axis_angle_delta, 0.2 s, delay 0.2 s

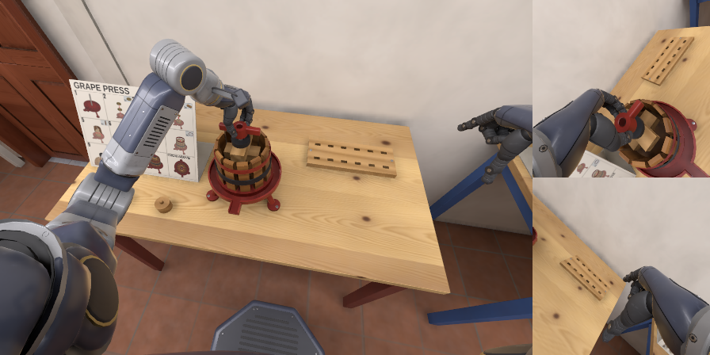R 472 -335 352, 17 4 -98, 96 21 17, 72, tips 16 -12 123, 16 105 124, 6 44 74, -10 40 66, -21 39 59. L 534 159 276, -1 0 -100, -93 38 1, 29, tips 17 -23 124, 24 -68 126, 5 -66 125, -10 -43 56, -22 -41 51. Base. Head 10 55. Camera 105 13 692, 56 10 -82, 17 -98 0

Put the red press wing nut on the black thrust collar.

right position: 0.0 0.0 0.0; gripper: 7.2; thumb: 0.0 0.0 0.0; index: 0.0 0.2 -0.1; middle: 0.0 0.0 0.0; ring: 0.0 -0.1 -0.1; little: 0.0 0.0 0.0
left position: 0.1 -0.1 0.0; rotation: -0.01 0.00 -1.00 39.4; gripper: 1.4; thumb: 0.1 -3.0 -1.0; index: -0.3 1.7 -0.5; middle: 0.0 1.3 -0.6; ring: 0.0 0.0 0.0; little: 0.0 0.0 0.0
base: 0.0 0.0 0.0
